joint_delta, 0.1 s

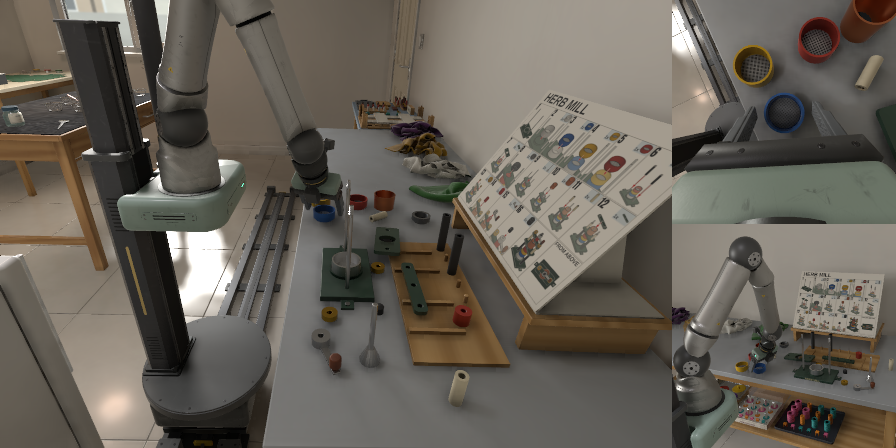R joints 53 29 31 138 41 24 47, 384 -35 832, 18 47 -86, 94 -35 0, 80. Torso joints 484. Base. Camera 398 -891 1240, 2 88 -47, 100 -1 3

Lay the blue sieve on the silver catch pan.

R504513504500499487497500
